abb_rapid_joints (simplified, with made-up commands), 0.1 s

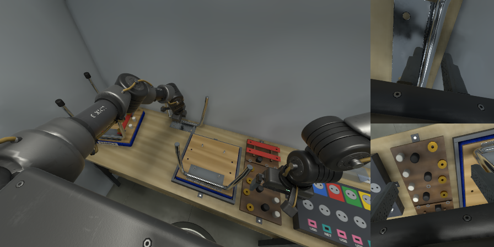R joints 108 23 -126 140 -59 -10 -162, 351 -200 228, 0 0 -100, 0 100 0, 110. L joints 77 14 -124 46 -38 2 -137, 715 256 55, 35 0 -94, 94 0 35, 29. Torso joints 821. Base. Camera 123 25 753, 61 21 -76, 32 -95 0
T_ROB_R: MoveAbsJ [107.5,23.4,-125.9,139.5,-58.8,-9.9,-161.8], v10, fine, tool0;
T_ROB_R: g_MoveTo 110.0;
T_ROB_L: MoveAbsJ [77.3,13.9,-124.3,45.7,-38.3,1.6,-136.9], v10, fine, tool0;
T_ROB_L: g_MoveTo 29.3;
Set_torso [821.3];
Set_base [0.0,0.0,0.0];

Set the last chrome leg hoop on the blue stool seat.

T_ROB_L: MoveAbsJ [73.6,10.4,-125.6,36.2,-36.3,5.8,-138.6], v400, fine, tool0;
